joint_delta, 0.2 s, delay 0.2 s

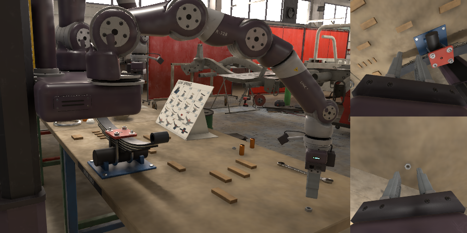R joints 22 77 16 44 0 43 32, 547 -387 63, 1 0 -100, 81 58 0, 40. L joints 21 0 46 106 -1 29 126, 337 295 265, -1 0 -100, -55 -84 0, 32. Torso joints 863. Base. Camera -188 -860 425, 51 84 -20, 86 -52 2

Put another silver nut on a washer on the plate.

R500544489470500499424493 B500500500
